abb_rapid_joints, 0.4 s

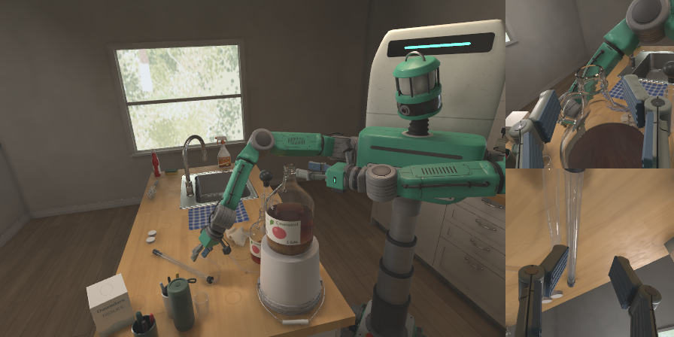R joints 109 44 26 73 -99 -47 -45, 613 -632 1003, 24 -48 -84, 95 -5 31, 42. L joints 110 4 77 81 34 -23 75, 480 -246 1397, -9 -99 -5, -100 9 0, 60. Torso joints 479. Base. Camera 1195 82 1709, -75 -55 -36, -58 82 -5
T_ROB_R: MoveAbsJ [109.2,44.4,26.4,73.0,-99.0,-47.3,-44.7], vmax, fine, tool0;
T_ROB_R: g_MoveTo 42.0;
T_ROB_L: MoveAbsJ [109.6,4.4,76.5,81.0,34.2,-23.0,74.8], vmax, fine, tool0;
T_ROB_L: g_MoveTo 59.9;
Set_torso [478.6];
Set_base [0.0,0.0,0.0];

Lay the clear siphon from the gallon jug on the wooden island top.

T_ROB_R: MoveAbsJ [116.6,46.2,26.5,75.8,-96.6,-52.4,-49.4], vmax, fine, tool0;
T_ROB_L: MoveAbsJ [110.5,9.7,75.4,85.1,33.7,-24.8,75.1], vmax, fine, tool0;
Set_base [-0.1,0.0,0.0];
